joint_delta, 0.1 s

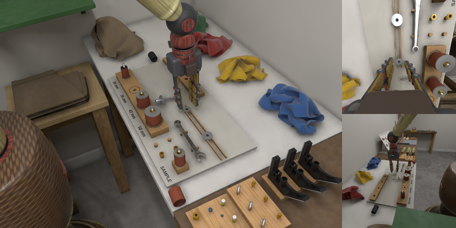R joints 2 22 32 85 0 40 88, 629 -24 63, 1 0 -100, -100 1 -1, 35. Torso joints 244. Base. Camera 310 -681 705, 27 67 -69, 90 -43 -7

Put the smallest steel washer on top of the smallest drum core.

R499507504498500492501500
